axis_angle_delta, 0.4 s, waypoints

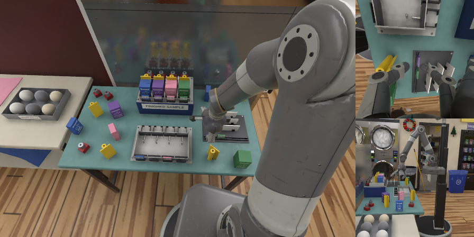R 446 140 979, 10 3 -99, 97 21 11, 25, tips 0 -25 176, 30 124 157, 0 23 178, -30 125 157. Base. Head 15 56. Camera 8 176 1704, 54 15 -83, 27 -96 0

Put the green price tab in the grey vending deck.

position: 4.2 -6.8 -2.8; rotation: -0.84 -0.38 -0.39 0.3; gripper: 2.6; thumb: 0.0 -0.1 0.0; middle: 0.0 0.0 0.0; ring: 0.0 0.0 0.0
base: 0.0 0.0 0.0
